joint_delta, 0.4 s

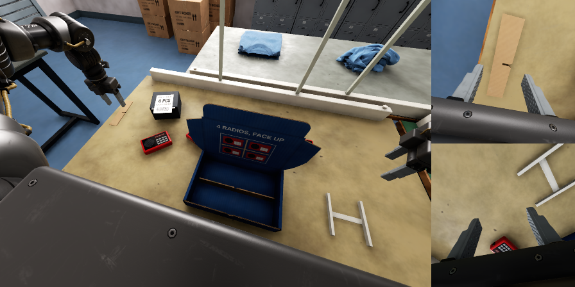R joints 128 55 -125 121 -77 17 84, 437 -385 158, 0 0 -100, -93 37 0, 70. L joints 110 58 -131 67 -71 19 -75, 515 613 61, 0 0 -100, 12 -99 0, 60. Torso joints 643. Base. Head 17 56. Camera 118 20 546, 53 16 -83, 29 -96 0

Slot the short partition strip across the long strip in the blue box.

R501499500499499502499500 L464525518536527464520494 T499 B500500500
